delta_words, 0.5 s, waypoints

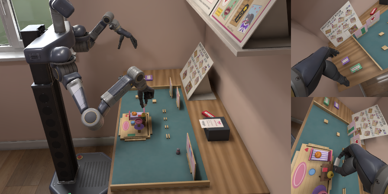R -40 761 1266, 0 99 -13, 40 12 91, 17, tips 15 24 125, 15 69 126, 7 44 66, -10 42 59, -22 40 53. L -157 607 1802, 0 100 0, -100 0 -2, 96, tips 15 12 123, 21 -106 124, 4 -106 125, -13 -107 122, -28 -104 102. Base. Camera 1697, -2 49 87, 100 4 0

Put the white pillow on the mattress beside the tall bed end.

R left 28 down 37 away 36 tipnear 2 ccw 23 tipleft 4 close 15t500506498i501493498m500500500r500499501l500500500 L right 0 tipaway 0 B500500500
